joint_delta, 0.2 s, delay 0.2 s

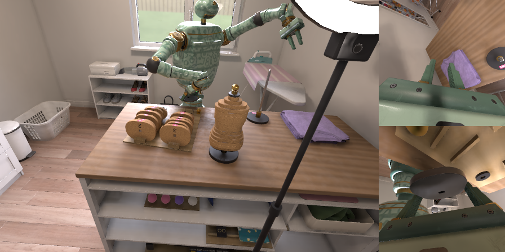R joints 69 60 -88 120 137 -117 -84, 257 -263 896, -58 0 -82, 5 -100 -4, 100. L joints 129 12 -115 53 127 -62 138, 716 85 1285, 68 -24 -69, -71 5 -71, 30. Torso joints 342. Base. Camera 1213 -1054 1443, -64 55 -53, 62 78 5

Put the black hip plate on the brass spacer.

R525506531496545583596488 B500500500
